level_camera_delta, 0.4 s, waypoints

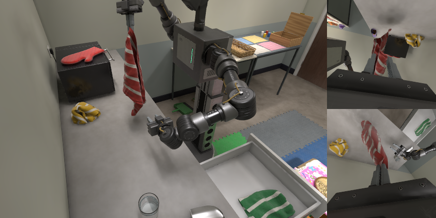R -154 280 949, 3 91 -42, 93 -18 -31, 2. L -51 634 716, -41 26 87, -91 0 -42, 32. Camera 1739, 0 63 78, 100 0 0

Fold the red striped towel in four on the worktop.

R498501501502524487498 L495490505502499501500
